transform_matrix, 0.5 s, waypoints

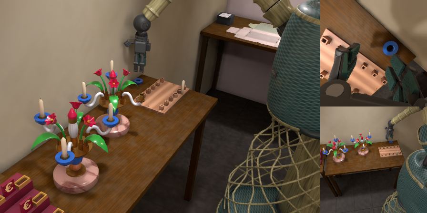R 770 -351 122, 0 1 -100, -9 -100 -1, 67. Base. Camera 726 1263 885, -4 -85 -53, -100 0 8
matrix: 0.996 -0.093 -0.003 0.770 -0.093 -0.996 0.008 -0.351 -0.003 -0.008 -1.000 0.122; gripper: 0.067
base: 0.000 0.000 0.000

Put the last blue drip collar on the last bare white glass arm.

matrix: 0.952 -0.307 0.001 0.762 -0.307 -0.952 -0.001 -0.405 0.002 0.001 -1.000 0.042
